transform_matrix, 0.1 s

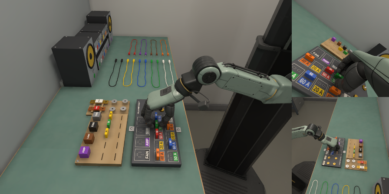R 273 -411 42, 2 -5 -100, 35 -94 5, 17, tips 19 38 148, 31 74 150, 7 75 149, -13 50 71. Base. Camera 692 -286 525, -72 -29 -63, -39 92 2
matrix: 0.938 0.346 0.021 0.273 0.347 -0.937 -0.050 -0.411 0.002 0.054 -0.999 0.042; gripper: 0.017; thumb: 0.019 0.038 0.148; index: 0.031 0.074 0.150; middle: 0.007 0.075 0.149; ring: -0.013 0.050 0.071
base: 0.000 0.000 0.000

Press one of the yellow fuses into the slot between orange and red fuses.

matrix: 0.938 0.346 0.021 0.273 0.347 -0.937 -0.050 -0.411 0.002 0.054 -0.999 0.044; gripper: 0.019; thumb: 0.020 0.037 0.148; index: 0.030 0.075 0.150; middle: 0.008 0.076 0.149; ring: -0.013 0.049 0.078
